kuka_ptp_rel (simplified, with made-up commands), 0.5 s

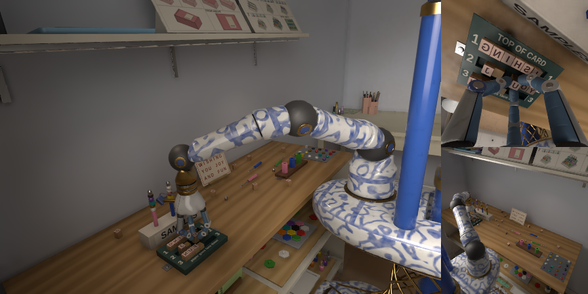R joints -69 61 -34 56 30 71 132, 423 491 44, 0 -2 -100, -3 -100 2, 15, tips 0 -14 145, 15 7 146, -14 7 146. Torso joints 476. Base. Camera -116 929 546, 64 -70 -32, -76 -65 -9

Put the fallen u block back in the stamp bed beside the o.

PTP_REL {A1 -0.21, A2 -0.58, A3 0.08, A4 2.18, A5 0.03, A6 -1.43, A7 -0.78}
GRIP(0.2)
